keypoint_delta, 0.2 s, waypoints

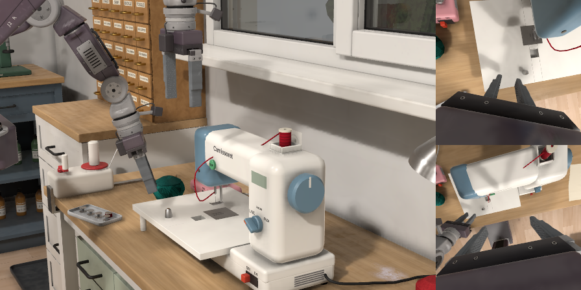R -81 276 1537, 0 100 0, 47 0 -88, 110. L -178 540 1747, 30 95 -1, 11 -4 -99, 36. Camera 1436, 0 24 97, 100 2 0

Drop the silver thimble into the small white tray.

R500500500 L532506465496499496511497496
